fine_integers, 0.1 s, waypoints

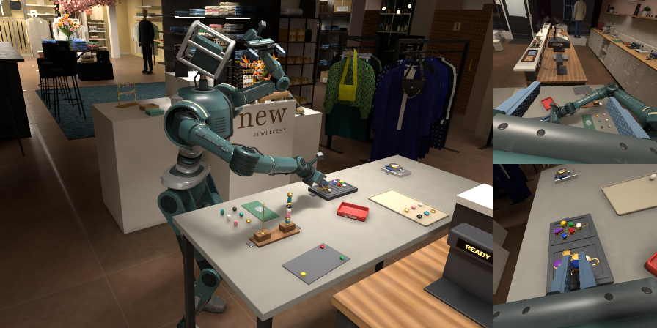R 574 22 61, 53 65 -55, 77 -64 -1, 13. L 291 91 565, 61 -74 -29, -79 -60 -13, 110. Base. Camera 628 -1444 697, -25 90 -37, 96 28 3
57412,2153,6063,-22242,-10390,-11919,1307,29148,9068,56510,19464,-10800,15375,11000,0,0,0

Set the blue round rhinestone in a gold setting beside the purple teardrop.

57257,4652,5161,-22180,-10450,-11934,1100,29183,9039,56458,19456,-10803,15374,11000,-18,-13,7
